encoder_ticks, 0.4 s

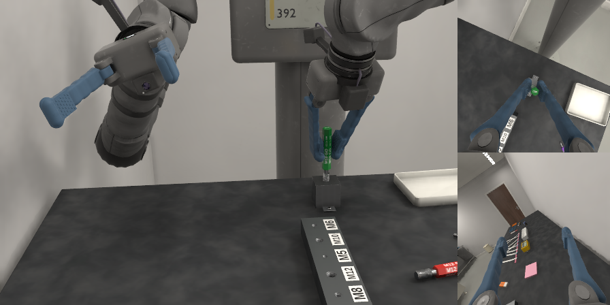R joints 20 21 -13 129 16 -73 -113, 637 -241 271, 100 0 -7, -2 -94 -34, 124. L joints 105 22 -115 111 -77 74 -106, 345 10 93, -38 -15 -91, -36 93 0, 11. Camera 1231 -57 421, -93 -9 -35, -8 100 -4
2277,2289,1900,3520,2233,1220,758,124,3248,2295,738,3315,1167,2887,843,11

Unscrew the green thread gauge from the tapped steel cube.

2277,2290,1900,3519,2233,1220,758,124,3253,2373,733,3410,1120,2740,1235,0
